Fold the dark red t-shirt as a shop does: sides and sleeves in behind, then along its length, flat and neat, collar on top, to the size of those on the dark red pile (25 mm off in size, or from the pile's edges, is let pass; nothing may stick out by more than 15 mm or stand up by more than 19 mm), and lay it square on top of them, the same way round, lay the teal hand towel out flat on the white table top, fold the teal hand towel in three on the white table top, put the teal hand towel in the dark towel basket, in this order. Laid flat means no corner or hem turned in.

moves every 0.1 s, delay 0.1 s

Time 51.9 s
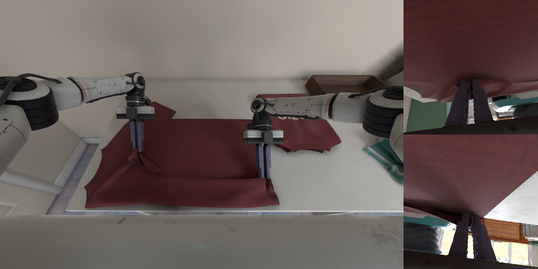C555 R554620286500550413600500500009e592545296 L434619313500567425600500500009e411543298 E500555

hold
hold
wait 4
R500500503501500500500 L500501504502500500500
R500500507503500500505 L500503507505500500500
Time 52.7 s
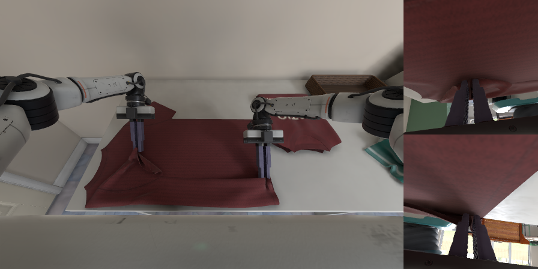C555 R554620287500550413600500500009e592545296 L434619313500567426600500500009e411543298 E500555

R500500508503500500500 L500503508506500500500
R500500507503500500500 L500503508506500500500
R500500507503500500500 L501503509506500500500
R500500507503500500497 L500502508506500500500
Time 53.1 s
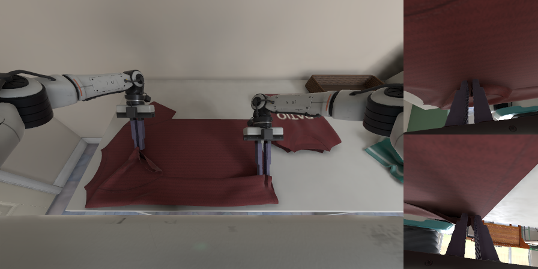C555 R554620290500554416600500500014e592544296 L434620317500573432600500500009e410541298 E500555

R500500507503500500500 L500501508506500500500
R500500507503500500500 L500501508506500500500
R500500507506500500500 L500501508505500500500
R500499506509500500507 L500501509506500500500e497493500
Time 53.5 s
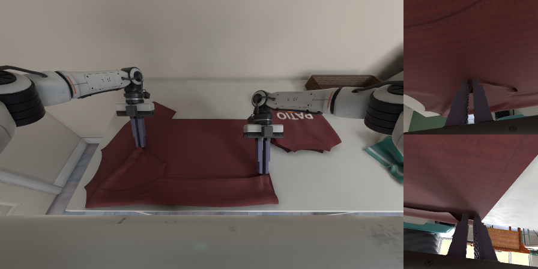C555 R554620293500558419600500500011e591543296 L434621321500579439600500500009e407539297 E500555

R500496506510500500500e511483496 L500501508506500500500e496491499
R500494506510500500509e511484496 L500501508506500500500
R500493507509500500500e510483495 L500501508506500500500
R500492507509500500500e511484494 L500499508507500500504
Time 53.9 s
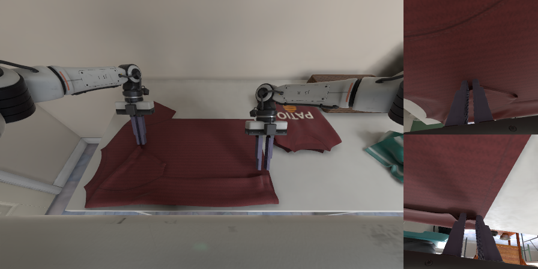C555 R554618296500570428600500500020e596536295 L434621324500584446600500500009e406536297 E500555

R500490509511500500500 L500497509509500500500
R500490509512500500500 L500495509510500500507
R500486512513500500500 L500488510511500500500
R501484512512500500500 L499484510511500500511
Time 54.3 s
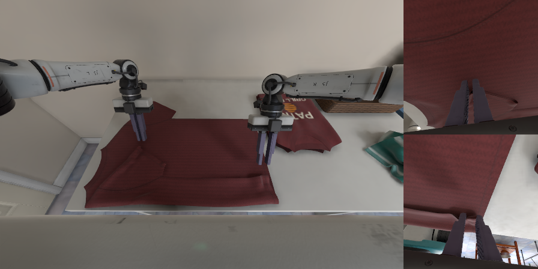C555 R554614300500581442600500500020e601529291 L434619328500591459600500500014e401532295 E500555

R500482513512500500500 L499480510511500499500
R500483513512500500500 L499479509510500499500
R500489507507500500500 L499487505506500500500
R500496502 L500496502
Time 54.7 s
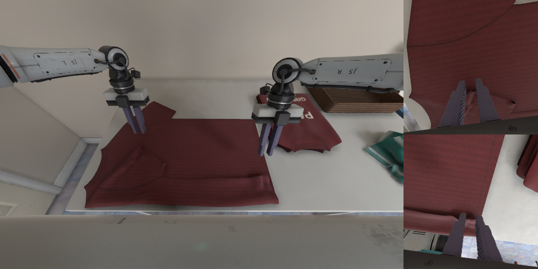C555 R554606305500590457600500500020e606522287 L433610332500596474600500500020e394525290 E500555

hold
hold
R502501520508500500503 L500500519507500500503
R503502541516500500506e499494500 L499500540513500500506e507496504
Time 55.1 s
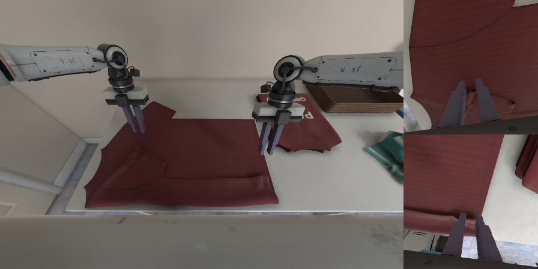C555 R554606306500591459600500500020e607521287 L433610334500597475600500500020e394524290 E500555

R504502547518500500500e499494500 L499500546515500500500
R504502545518500500509e500495499 L499500545515500500504
R503501543518500500500e501495498 L499500542515500500500
R503501541519500500500 L499499540516500500503
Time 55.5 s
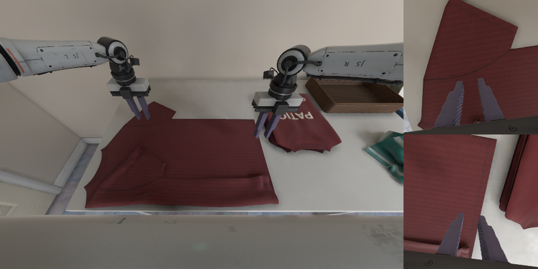C555 R555607327500599485600500500029e606519286 L433610353500600497600500500029e397523292 E500555

R502501538519500500500 L500499539516500500500
R502501535518500500505 L500499537515500500500
R502501532518500500500 L500499535515500500500
R501502530518500500500 L499500532515500500500
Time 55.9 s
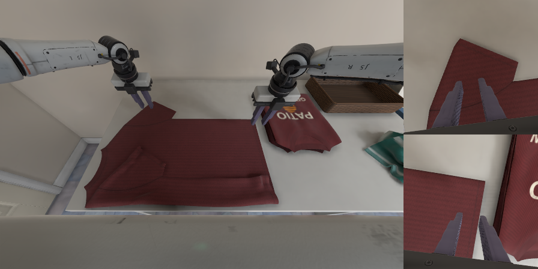C555 R556608343500599513600500500034e608518285 L432610370500598520600500500032e398524293 E500555

R500506527514500500500 L500505530512500500500
R500513524510500500500 L500511529508500500503
R500522523508500500500 L500517528506500500500
R500526521508500500500 L500522525505500500500
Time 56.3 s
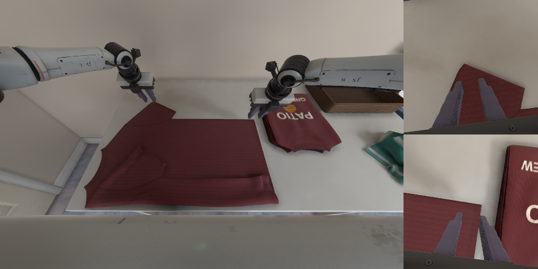C555 R556612355500595532600500500034e608521285 L432613384500594535600500500032e401528294 E500555

R500525516508500500500 L500522520506500500500
R501521511507500500500e496508504 L500518514506500500500
R500515506505500500500e497506503 L500513507
R499510502 L500510502
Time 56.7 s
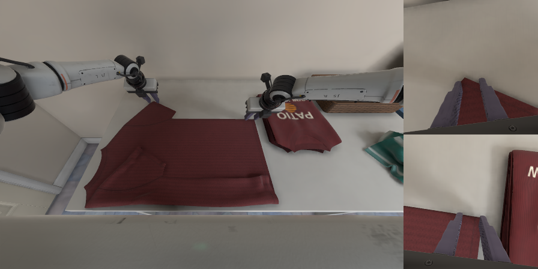C555 R556622361500591541600500500034e606526288 L432622391500591542600500500035e406535297 E500555

R500507500 L500508500
R500505500 L499505500
L500503499500500500497
L500503499500500500509
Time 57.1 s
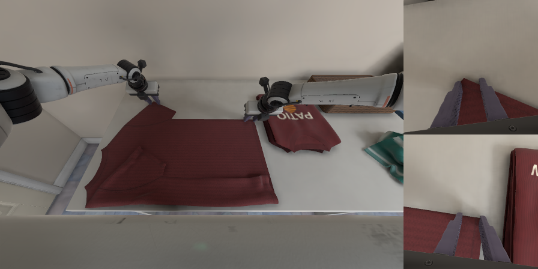C555 R556625362500590543600500500034e605528289 L432625392500591542600500500035e407537298 E500555

hold
hold
hold
hold
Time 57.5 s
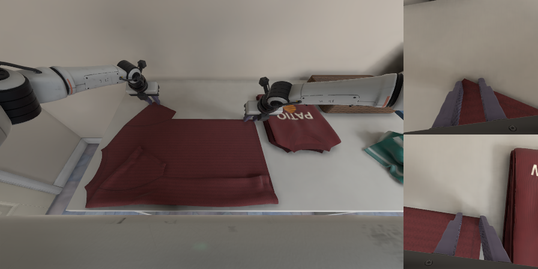C555 R556625362500590543600500500034e605528289 L432625392500590543600500500034e407537298 E500555

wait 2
R500502499499500500493 L499502500499500500494
hold
L500502500500500500493
R500502500500500501504 L500502499500500501504
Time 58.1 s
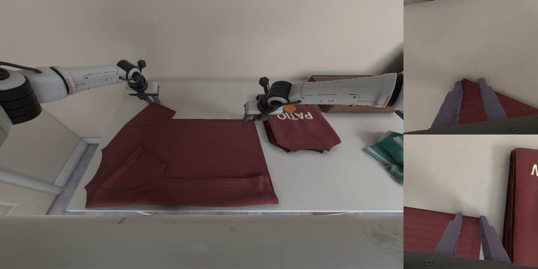C555 R556625362500591542600500500034e605528289 L432625392500591542600500500034e407538298 E500555

hold
hold
hold
R501502499499500500493 L499502500499500500493
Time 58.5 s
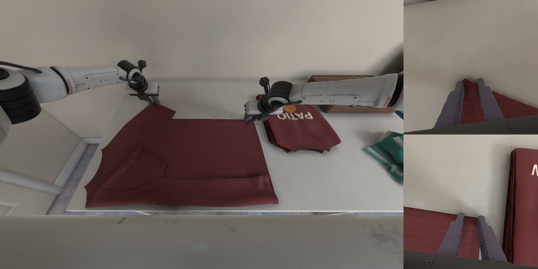C555 R556625362499590543600500500028e605529289 L432625392500590543600500500028e407537298 E500555

hold
hold
R501502500500500499504 L500502499500500500504
hold
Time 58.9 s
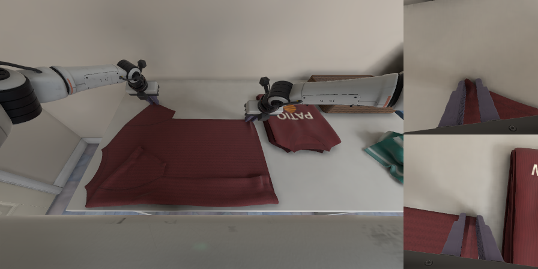C555 R556625362499591543600500500021e605528289 L432625392500591542600500500021e407537298 E500555

hold
hold
R501502499499500500493 L500502500499500500494
hold
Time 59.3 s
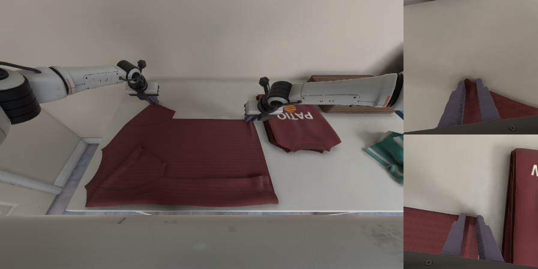C555 R556625362500590543600500501022e605528289 L432625392500590543600500500022e407537297 E500555

hold
hold
hold
hold
R500502500500500500495 L499502500500499500496
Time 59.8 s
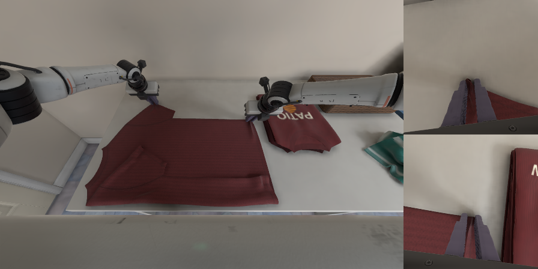C555 R556625362500591542600500501015e605528289 L432625392500591542600500500015e407538298 E500555

hold
hold
hold
R501502499499500500497 L499502499500500501497
L499502500500500501497
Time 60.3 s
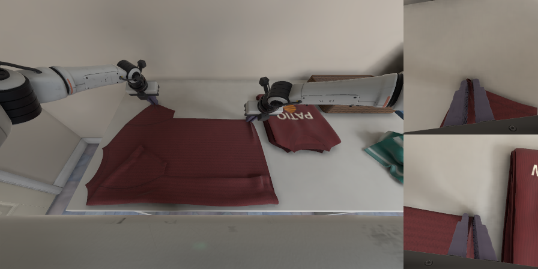C555 R556625362500590543600500501010e605529289 L432625392500590543600499500011e407538298 E500555

L499502500499500500497
hold
L499502499500500500505
hold
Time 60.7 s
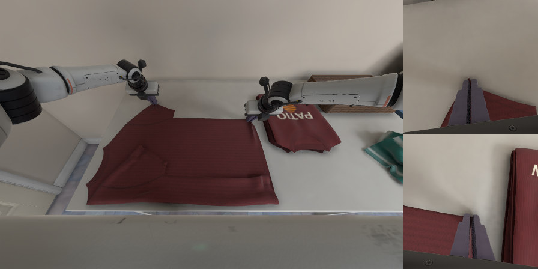C555 R556625362500591542600500501006e605528289 L432625392500591542600500500004e407537298 E500555

L499502500499500500495
L500502500
hold
hold
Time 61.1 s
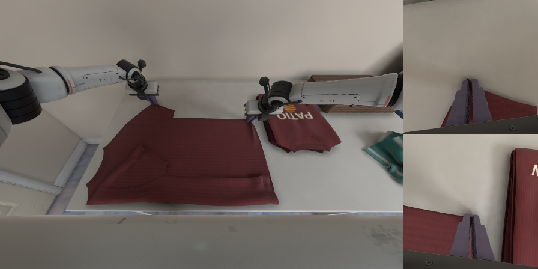C555 R556625362499591542600500501006e605528289 L432625392500591542600500500007e407538298 E500555

hold
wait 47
R500500499500500500500 L500500499
R499497497501500500500 L500496497501500500500
R498494496 L500491496502500500500
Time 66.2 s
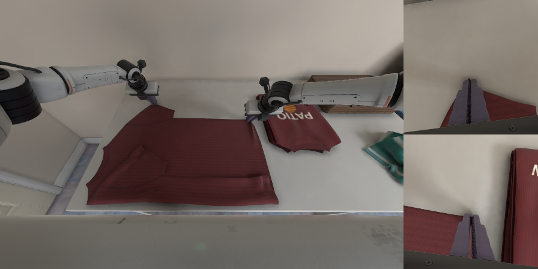C555 R556625362499590543600500501006e606528288 L432625392500591542600500500003e407537297 E500555

R497491496501501500500 L501489497502500500500
R497491497502501500500 L501489497
R497492497 L501490497501500500500
R498493498501500500500 L501492498
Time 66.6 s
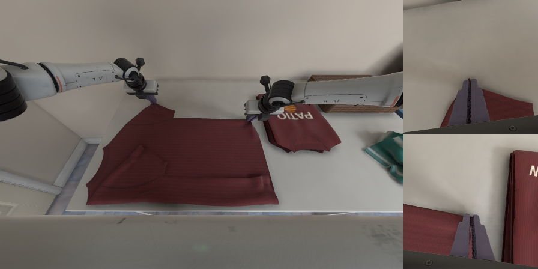C555 R555621360500589545600500500006e607527287 L433621390500590544600500500003e403534296 E500555

L500497498
hold
hold
hold
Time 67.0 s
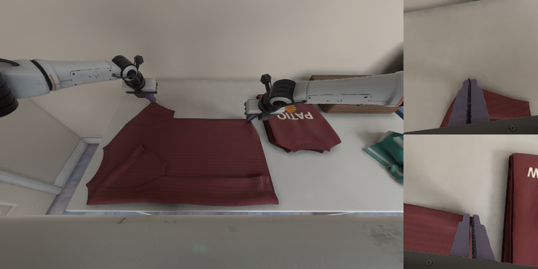C555 R554620359500589546600500500006e607526287 L433619389500589545600500500003e402532295 E500555

hold
R500495495501500500500 L499487494502500500500
R500490491503500500500 L498473487504500500500e481477489
R500488489505499500500 L497467483504500500500
R500489489504500500500 L499468481503500500500
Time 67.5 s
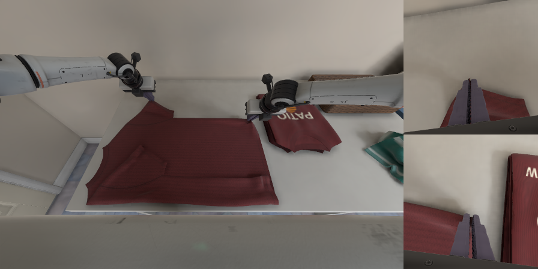C555 R554617357500588547600500500006e609525285 L432613386500588548600500500003e398527293 E500555

R500491489504500500500 L500471479503500500500
R500492489504500500500 L500473478504500500500
R500493488504500500500 L500475476504500500500
R500494488504500500500 L500477474504500500500
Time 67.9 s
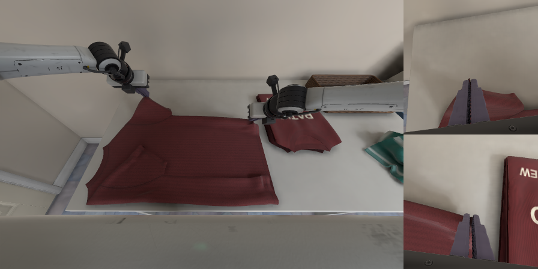C555 R554613352499585553600500500006e613525281 L432599377500584554600500500003e388519285 E500555

R501495488504500499500 L499481473504500500500
R500496488504500499500 L500483472504500500500
R500496489504500500500 L500483473504500500500
R500495489504500500500e505499494 L500483474504500500500
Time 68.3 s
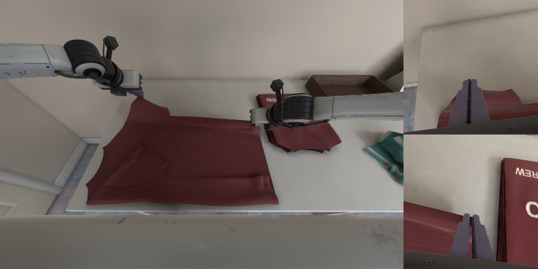C555 R554611347500581559600500501006e617526278 L432590365500581559600500500003e380516275 E500555

R500494489504500500500 L500484473503500500500
R500494490505500500500 L500486472503500500500
R501496489504501500500 L500489471504500500500e488500480
R500497489504500500500 L500491472504500500500
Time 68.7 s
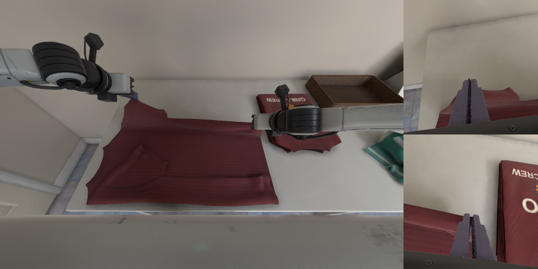C555 R554608342500577564600500501006e619526275 L432583353500577564600500500003e373516266 E500555

R500498493 L500495483
L500499495
R500500501
hold
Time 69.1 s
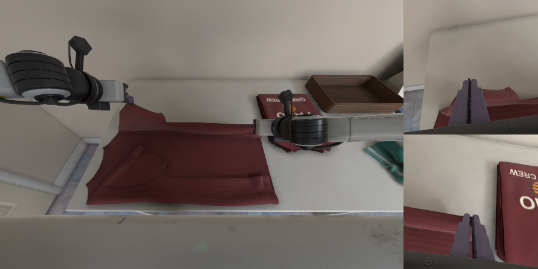C555 R554607339500574567600500501006e621527273 L432580345500574567600500500003e370516261 E500555

hold
hold
L500500501
R500500501 B499500500
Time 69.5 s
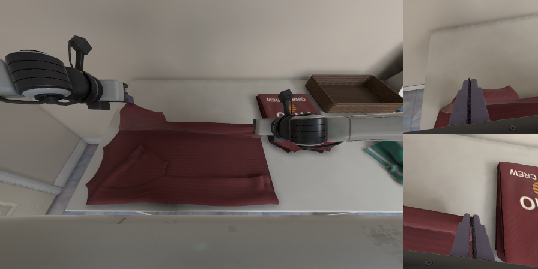C555 R554607339500574567600500501006e620527273 L432580345500575567600500500003e370516261 E500555

R500500502 L500500502 B498500500
R500500503 L500500503 B497500500
R500500504 L500500504 B496500500
R500500505 L500500505 B495500500
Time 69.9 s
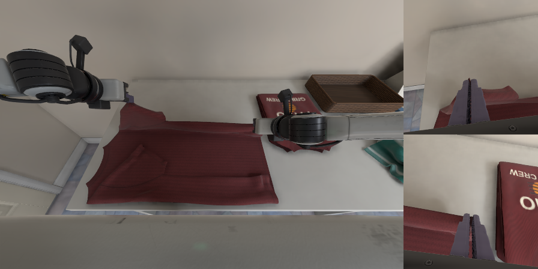C555 R554607340500574567600500501006e620527273 L432580346500575567600500500003e370516261 E500555

R500500506 L500500505 B494500500
R500500507 L500500506 B493500500
R500500508 L500500508 B492500500
R500500508 L500500509 B492500500
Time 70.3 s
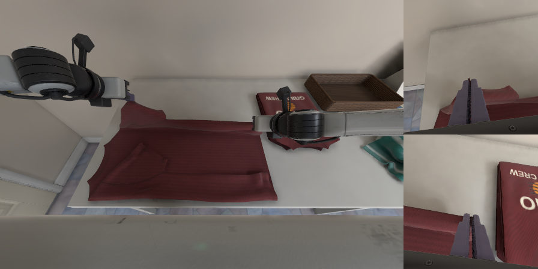C555 R554607343500575567600500501006e619527274 L432580349500575567600500500003e371515262 E500555

R500500509 L500500509 B491500500
R500500510 L500500510501500500500 B490500500
R500500510 L500499511 B489500500
R500500512 L500499512 B488500500
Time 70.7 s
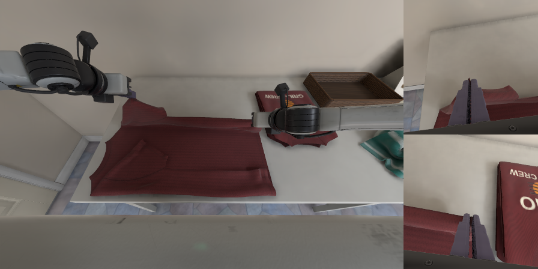C555 R554607347500575567600500501006e618527276 L432580353500574567600500500003e372515265 E500555

R500500513 L500500512 B487500500
R500499513 L500500512 B487500500
R500499513 L500500513 B486500500
R500500514 L500500515 B486500500
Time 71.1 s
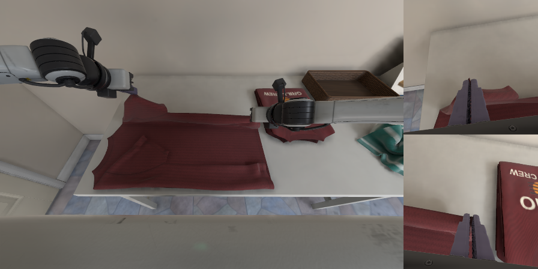C555 R554607353500575567600500501006e617526278 L432580358500574567600500500003e374515268 E500555

R500500514e494497506 L500500515e507495508 B485500500
R500500515e493496507 L500500515 B485500500
R500500515 L500499515 B484500500
R501500516 L500499515 B484500500
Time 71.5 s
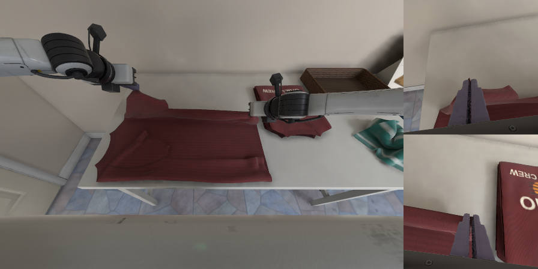C555 R554607359500575567600500501006e614525281 L432580365500574567600500500003e377513271 E500555

R500500516 L500499516 B484500500
R500500516 L500500516 B484500500
R500500516 L500501516 B483500500
R500500516 L500500517 B483500500
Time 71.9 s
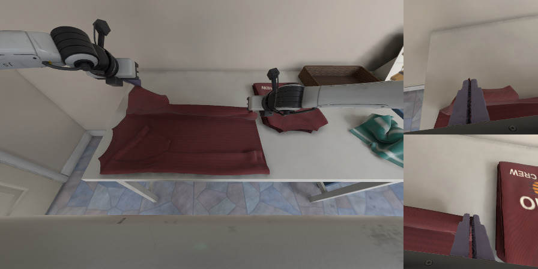C555 R554607366500575567600500501006e611525283 L432580372500574567600500500003e380513275 E500555

R500499516 L500499517 B483500500
R500500517 L500500516 B483500500
R500500517 L500500516 B483500500
R500499516 L500499516 B484500500
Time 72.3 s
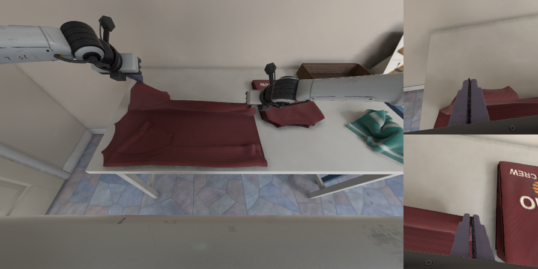C555 R554607374500575567600500501006e608525286 L432580379500574567600500500003e384514279 E500555

R500499516 L500499516 B484500500
R500500516 L500500516 B484500500
R500500516 L500500516 B484500500
R500500515 L500500515 B484500500
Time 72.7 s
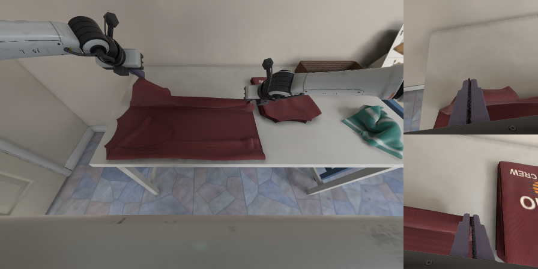C555 R554607381500575567600500501006e604526289 L432580387500574567600500500003e387514283 E500555

R500500514 L500500515 B485500500
R500500514 L500500514 B485500500
R500500514 L500500514 B486500500
R500500513 L500500513 B487500500
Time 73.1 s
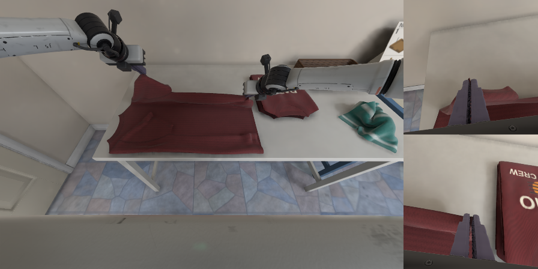C555 R554607387500575567600500501006e601526292 L432580393500574567600500500003e391515286 E500555

R500500513e490498506 L499500513 B487500500
R500500512 L500500513 B487500500
R500498511 L500499511 B488500500
R500500510 L500499510 B490500500
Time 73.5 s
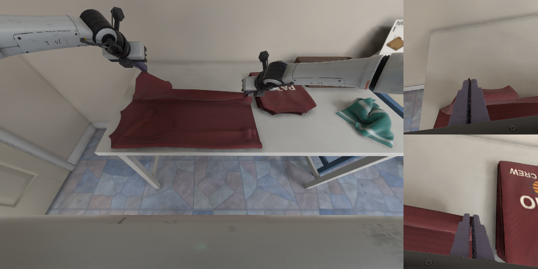C555 R554607393500575567600500501006e597526294 L432580399500574567600500500003e395517290 E500555

R500501510 L500500510 B490500500
R500500510 L500500510 B491500500
R500499508 L500499508 B492500500
R500500507 L500500507 B493500500
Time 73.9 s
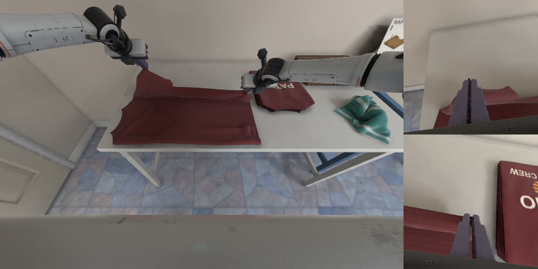C555 R554607398500575567600500501006e594527296 L432580404500574567600500500003e399518292 E500555

R500501506 L500501506 B493500500
R500500505 L500500505 B494500500
R500499504 L500499504 B495500500
R500500504 L500500504 B496500500
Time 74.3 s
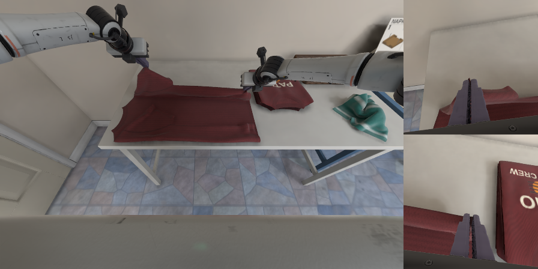C555 R554607400500574567600500501006e592528297 L432580406500574567600500500003e401519294 E500555

R500500503 L500500503
R500500502 L500500502 B499500500
hold
hold
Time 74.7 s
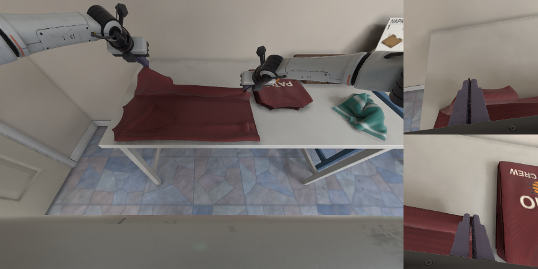C555 R554607402500574567600500501006e591528297 L432580408500574567600500500003e402519294 E500555

hold
R500500500
hold
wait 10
R501499497 L500498489
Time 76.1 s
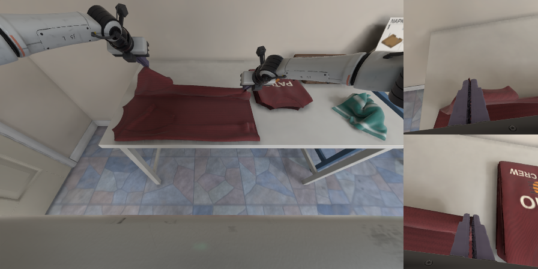C555 R554607402500574567600500501006e591528297 L432580408500574567600500500003e402519294 E500555

R502497494501500500500 L500497478
R501497491502500500500 L499497472
R500499490 L500500471500500500500
R500500490501501500500 L500502471
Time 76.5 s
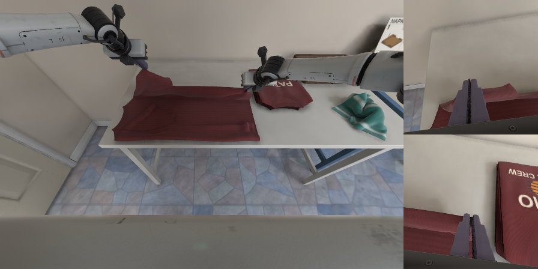C555 R554606400500573568600500501006e593527296 L432579400500574568600500500003e395517290 E500555

R500500490 L500504472500500500500
R500502490501500500500 L500507472
R500503490 L500508472501500500500
R500504490501500500500 L500510473
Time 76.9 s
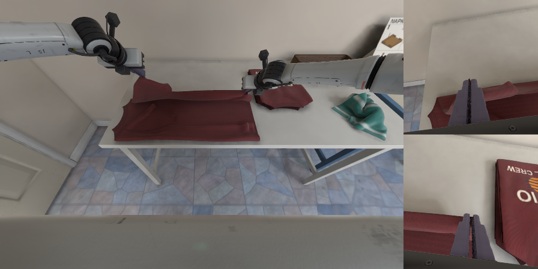C555 R554606395500572569600500500006e596527294 L432581387500573568600500500003e387515283 E500555

R500503490 L500513474
R500504490501500500500 L500515475500500500500
R500505491501500500500 L499516476
R500506492501500500500 L500518478e492504492
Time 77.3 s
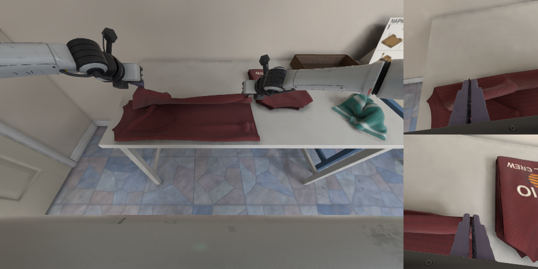C555 R554608391500571570600500500006e600528292 L432586375500572569600500500003e381518277 E500555

R500506492501500500500 L500520479500500500500
R500506492501500500500 L500521480501500500500
R500506492501500500500 L500522481
R500508493501500500500 L500523484
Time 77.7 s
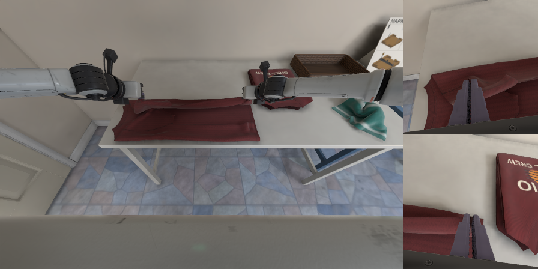C555 R554610387500570571600500500006e602529291 L432594366500572570600500500003e377521274 E500555

R500509494501500500500 L500525485500500500500
R500509494501500500500 L499526487
R500508494501500500500 L500524489501500500500
R500505496501500500500 L501515493
